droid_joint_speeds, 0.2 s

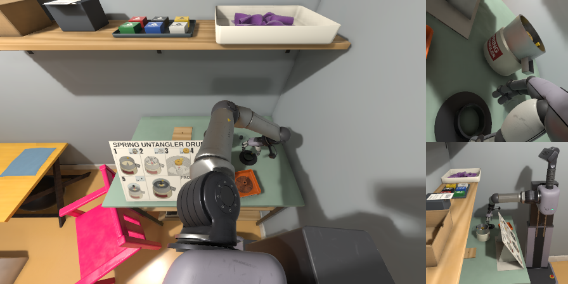R joints 132 90 -102 84 -75 93 26, -115 -524 62, -1 1 -100, 91 -41 -1, 61, tips 12 3 104, 20 76 106, 6 76 105, -8 34 55. Torso joints 827. Base. Head -86 52. Camera 54 -78 694, 5 -62 -78, -100 -7 0

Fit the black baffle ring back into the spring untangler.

[0.08, 0.16, 0.13, -0.17, 0.00, -0.21, -0.04, 0.24, 0.000, 0.000, 0.000, 0.000, 0.000, 0.000, 0.000, 0.000, 0.000, 0.000, 0.000, 0.000, 0.000, 0.000, 0.000, 0.00, 0.00, 0.00]
